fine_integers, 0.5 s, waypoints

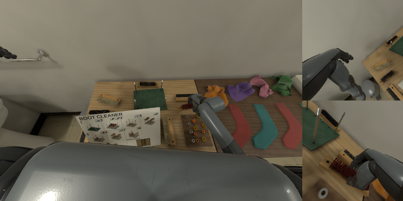R 476 -259 88, 0 -1 -100, 97 23 0, 24, tips 16 25 123, 25 65 124, 6 65 124, -13 41 60. L 330 509 518, 0 0 -100, -100 0 0, 96, tips 17 13 122, 29 -106 123, 6 -107 125, -18 -107 121. Base. Head 4 60. Camera 117 5 740, 50 3 -87, 7 -100 0
47592,-25887,8825,19467,24553,-43,2361,1642,2503,12331,2516,6507,12437,560,6522,12427,-1327,4053,6036,32960,50905,51757,22209,-22213,-2,9600,1684,1263,12196,2906,-10597,12349,560,-10688,12460,-1799,-10703,12099,0,0,0,696,10476

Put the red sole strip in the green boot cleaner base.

48657,-21134,18797,15389,27360,0,929,2144,6105,10922,2318,4626,11746,560,4723,11629,-1327,4153,5736,33009,50874,51730,22211,-22215,-1,9600,1683,1262,12196,2906,-10595,12350,560,-10687,12460,-1799,-10704,12098,-12,0,-8,784,10461
